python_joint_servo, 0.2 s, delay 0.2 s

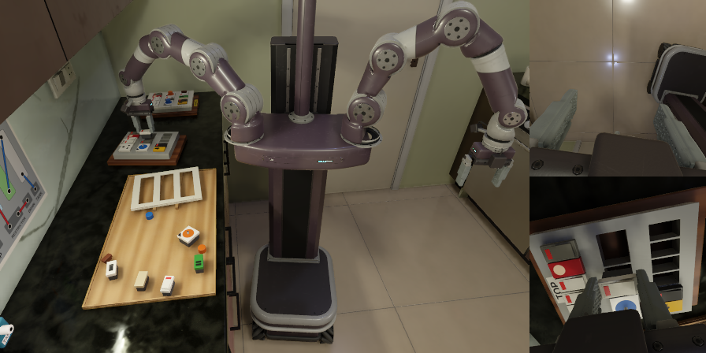R joints 117 45 18 67 -1 50 61, -170 -628 96, 0 1 -100, -4 100 1, 44. L joints 70 13 33 99 0 35 -70, 179 525 138, 0 0 -100, 0 -100 0, 94. Torso joints 758. Base. Camera 1007 -50 770, -79 -6 -61, -6 100 -2
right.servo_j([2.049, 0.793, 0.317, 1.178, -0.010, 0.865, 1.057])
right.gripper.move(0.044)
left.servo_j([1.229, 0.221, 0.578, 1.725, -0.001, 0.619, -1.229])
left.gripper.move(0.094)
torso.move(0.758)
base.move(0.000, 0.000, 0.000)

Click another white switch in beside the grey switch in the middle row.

right.servo_j([2.045, 0.787, 0.320, 1.186, -0.010, 0.860, 1.061])
right.gripper.move(0.034)
